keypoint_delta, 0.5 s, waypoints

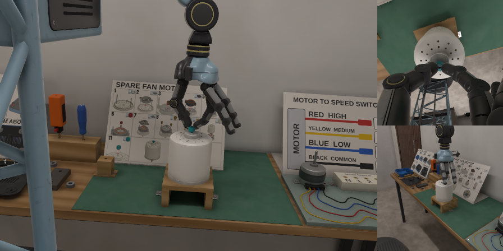R 29 270 851, 0 100 -2, 93 0 -37, 5, tips 0 -16 175, 30 114 165, 0 12 177, -30 114 165. Base. Camera 1285, 2 32 95, 100 -6 0

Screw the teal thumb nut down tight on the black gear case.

R499487498503501514499501491t500499500i500506495m500502501r500507495
